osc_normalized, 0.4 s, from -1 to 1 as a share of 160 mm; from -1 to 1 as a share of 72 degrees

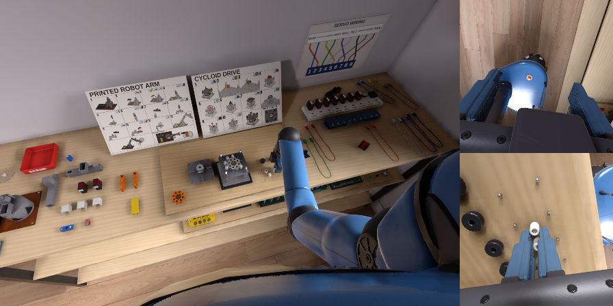R 507 -342 900, 0 0 -100, -98 18 0, 11. L 103 547 1013, 0 1 -100, 100 -8 0, 94. Base. Head -15 57. Camera 98 -19 1758, 53 -14 -84, -26 -97 0

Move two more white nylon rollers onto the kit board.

[0.001, 0.002, -0.041, 0.000, 0.000, 0.000, 1.00, 0.000, 0.000, 0.000, 0.000, 0.000, 0.000, -1.00, 0.000, 0.000, 0.000, 0.000, 0.000]
